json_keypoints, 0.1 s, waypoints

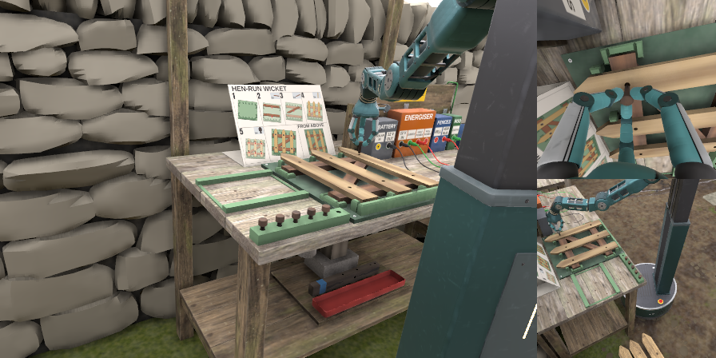R 691 -65 86, 0 0 -100, -96 27 0, 14, tips 0 -14 152, 13 8 152, -15 8 152. Base. Camera -528 431 388, 93 -13 -35, -11 -99 6
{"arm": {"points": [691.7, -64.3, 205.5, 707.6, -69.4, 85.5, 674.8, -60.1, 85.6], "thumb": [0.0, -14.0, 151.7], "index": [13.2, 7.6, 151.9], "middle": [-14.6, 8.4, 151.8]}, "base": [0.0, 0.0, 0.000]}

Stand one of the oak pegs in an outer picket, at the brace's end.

{"arm": {"points": [691.6, -64.4, 187.7, 701.2, -67.6, 67.6, 681.1, -61.9, 67.7], "thumb": [0.0, -4.4, 147.0], "index": [0.0, 0.1, 144.4], "middle": [-1.3, 0.8, 144.3]}, "base": [-0.1, 0.0, -0.001]}
